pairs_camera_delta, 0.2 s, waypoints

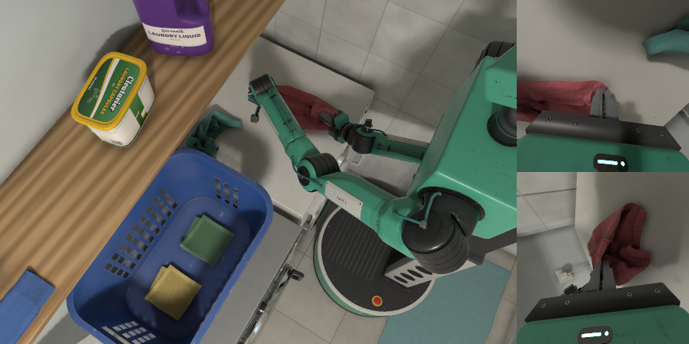R 242 -207 1531, -56 -48 67, 25 68 69, 3. L 29 -239 1557, 8 19 98, -86 -48 16, 3. Base. Camera 1403, -2 -36 -93

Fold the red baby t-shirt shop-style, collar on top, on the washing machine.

R: position x=-1 y=-5 z=-6 rotation rx=+1.6 ry=-4.1 rz=+1.6 grip=-1 | L: position x=+0 y=+0 z=+0 rotation rx=+0.4 ry=-0.4 rz=+0.2 grip=-3 | base forward=+0 left=-1 turn_left=+0.0
